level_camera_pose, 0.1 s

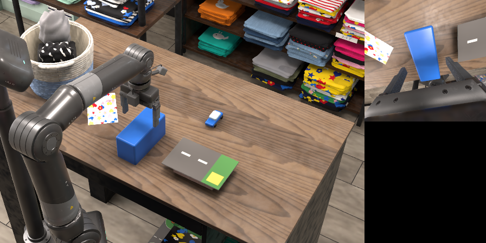R -118 1297 1351, -1 100 0, 86 1 -52, 102. Camera 1430, 1 70 72, 100 -1 0
R471824588499600500586501448102

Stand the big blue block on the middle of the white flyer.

R471824587
